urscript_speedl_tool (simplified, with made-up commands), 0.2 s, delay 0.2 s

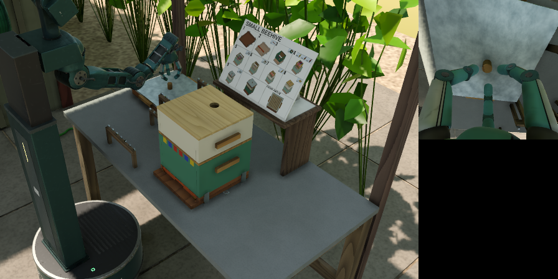R -189 1238 2160, 4 100 2, 32 0 -95, 41, tips 0 -29 153, 24 14 153, -25 14 152. Base. Camera 1360, 1 61 80, 100 -1 0

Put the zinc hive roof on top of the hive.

speedl(in_tool([-0.007, 0.001, 0.088, -0.01, -0.07, 0.02]), a=5)
rq_move(184)
set_thumb([0.000, 0.000, 0.000])
set_index([0.000, 0.000, 0.000])
set_middle([0.000, 0.000, 0.000])
set_base([0.000, 0.000, 0.00])
